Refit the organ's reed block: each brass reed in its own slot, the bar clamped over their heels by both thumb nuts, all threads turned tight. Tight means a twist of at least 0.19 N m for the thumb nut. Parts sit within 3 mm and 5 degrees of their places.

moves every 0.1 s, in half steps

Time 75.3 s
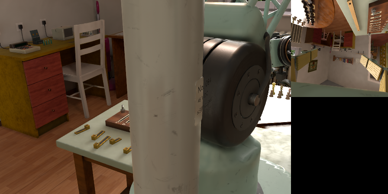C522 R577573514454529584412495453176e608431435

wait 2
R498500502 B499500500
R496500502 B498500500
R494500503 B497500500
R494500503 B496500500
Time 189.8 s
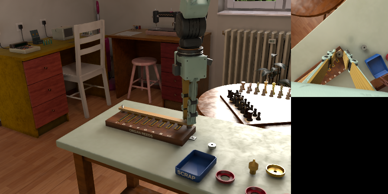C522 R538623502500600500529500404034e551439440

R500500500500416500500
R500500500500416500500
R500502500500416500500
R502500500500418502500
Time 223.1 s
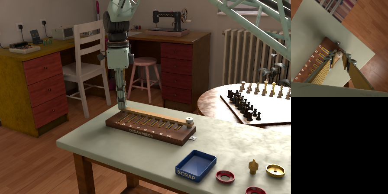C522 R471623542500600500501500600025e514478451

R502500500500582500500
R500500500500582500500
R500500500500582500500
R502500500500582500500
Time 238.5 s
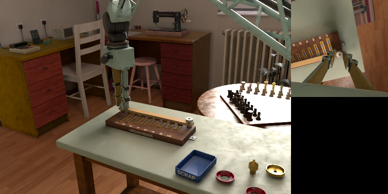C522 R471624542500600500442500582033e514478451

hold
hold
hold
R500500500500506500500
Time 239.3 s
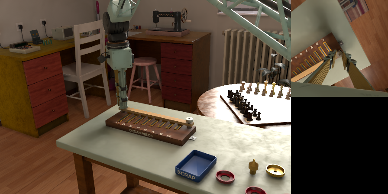C522 R471623542500600500474500597025e514478451

R500500500500582500500
R500500500500582500500
R500500500500584500500
R500500500500584500500
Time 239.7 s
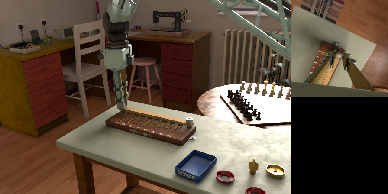C522 R471624542500600500534500594025e514478451

R500500500500582500500
R500500500500582500500
R500500500500582500500
R500500500500582500500
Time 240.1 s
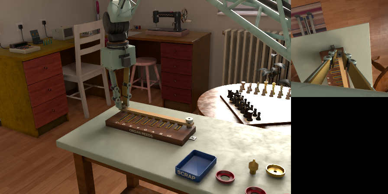C522 R471624542500600500581500558025e514478451

R500500500500582500500
R500500500500584500500
R500500500500584500500
R500500500500582500500
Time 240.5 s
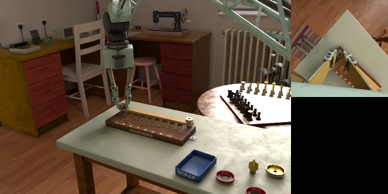C522 R471624542500600500600500501025e514478451

R500500500500582500500
R500500500500580500500
R500500500500574500500
R500500500500556500500
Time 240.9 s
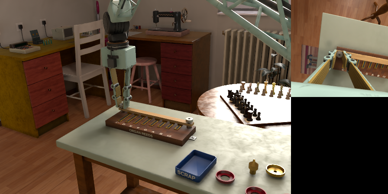C522 R471624542500600500588500452025e514478451

R500500500500528500500
hold
hold
R500500500500526500500
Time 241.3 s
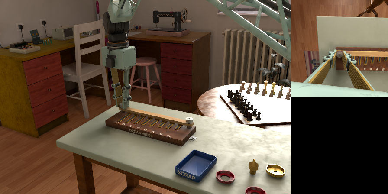C522 R471624542500600500578500438025e514478451

R500500500500546500500
R500500500500538500500
hold
hold
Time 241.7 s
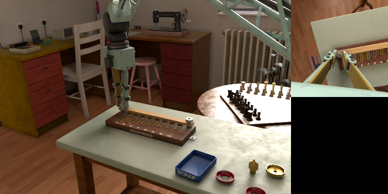C522 R471624542500600500564500423025e514478451

hold
R500500500500504500512
hold
hold
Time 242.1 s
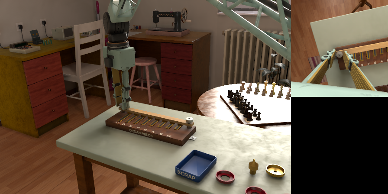C522 R471624542500600500563500422037e514478451

hold
R500490500
R500474500
R503448494500500500540
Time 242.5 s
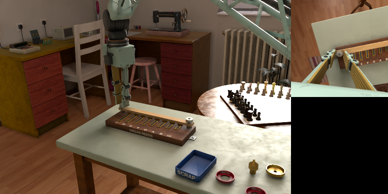C522 R471620542500600500563500422037e514476450

R508422483500500500540
R515410469500500500540
R522412454498500500540
R523436452496500498533
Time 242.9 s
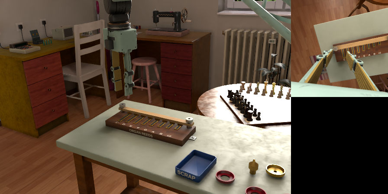C522 R474605537499600501563501422061e517460443

R518458461
R510480477
hold
hold
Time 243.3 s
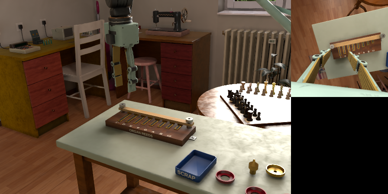C522 R477599531500600500563500422080e519452439

R500502502498500500500
R500500500
hold
hold
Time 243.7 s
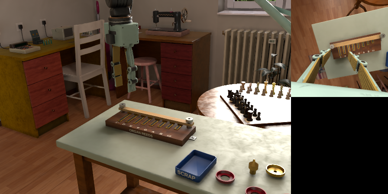C522 R477599531500600500562500422080e519453440

hold
hold
hold
hold
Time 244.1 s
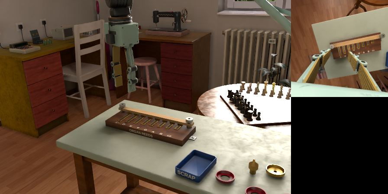C522 R477599531500600500563500422080e519453440

hold
hold
hold
hold
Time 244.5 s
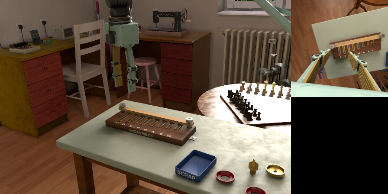C522 R477599531500600500563500422080e519453440

done
